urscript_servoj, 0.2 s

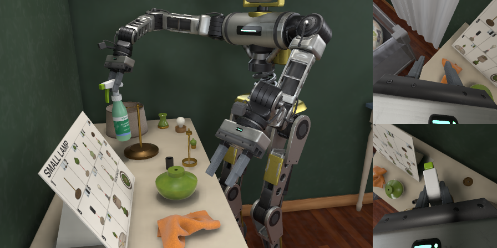R joints 104 58 -110 100 83 -54 -148, 549 -264 302, 46 15 -87, 25 -97 -4, 25. L joints 33 0 27 90 4 -81 154, 593 366 225, 68 1 -73, 2 -100 0, 50. Torso joints 461. Base. Camera 1020 807 570, -57 -75 -34, -79 61 -2
servoj([1.8123, 1.0063, -1.9230, 1.7376, 1.4478, -0.9380, -2.5892]) # right
rq_move(196) # right
servoj([0.5710, 0.0078, 0.4663, 1.5761, 0.0764, -1.4172, 2.6849]) # left
rq_move(138) # left
set_torso([0.461])
set_base([0.000, 0.000, 0.0000])

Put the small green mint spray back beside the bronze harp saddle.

servoj([1.7866, 0.9235, -1.9466, 1.5197, 1.4634, -0.9137, -2.5751]) # right
rq_move(223) # right
servoj([0.5707, 0.0080, 0.4671, 1.5755, 0.0777, -1.4167, 2.6841]) # left
